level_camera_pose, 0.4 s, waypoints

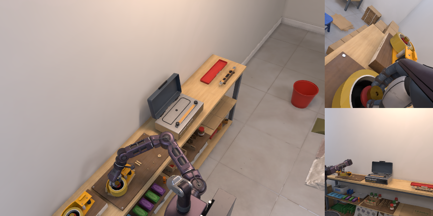R -319 1525 866, 0 100 1, -65 1 -76, 20, tips 12 20 104, 20 52 105, 5 53 105, -8 33 50, -17 33 45. Base. Camera 2390, -2 72 70, 100 3 0
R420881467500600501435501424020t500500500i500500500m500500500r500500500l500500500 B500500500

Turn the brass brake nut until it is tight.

R420881466500600500402500480005t502518495i498492497m500492497r499501498l500501499
